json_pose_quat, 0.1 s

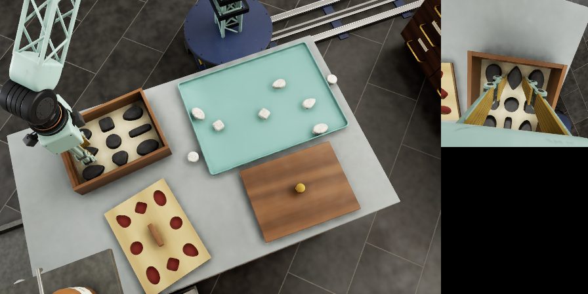R 718 -746 43, 0 0 -100, -100 -9 0, 49. Camera 1200 -471 1083, -31 10 -94, 35 94 -2
{"arm": {"position": [0.718, -0.746, 0.043], "rotation": [0.001, 0.739, -0.673, 0.001], "gripper": 0.049}}

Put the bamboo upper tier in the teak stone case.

{"arm": {"position": [0.718, -0.746, 0.049], "gripper": 0.058}}
